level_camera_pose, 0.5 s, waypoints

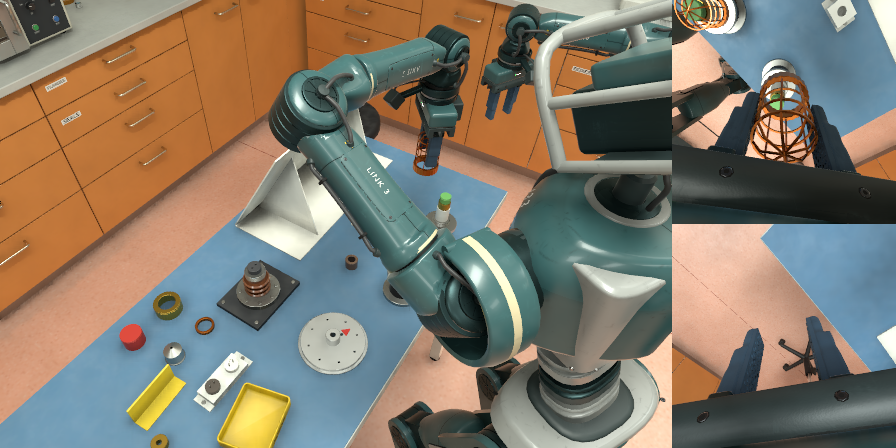R 379 667 1006, 0 100 1, -88 0 -47, 41. L 175 599 766, 0 100 1, -9 -1 100, 45. Base. Camera 868, 0 72 69, 100 0 0
R595667501500600501412500453041 L544650442500600501491499600045 B500500500

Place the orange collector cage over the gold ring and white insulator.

L557659444500600501478499598036
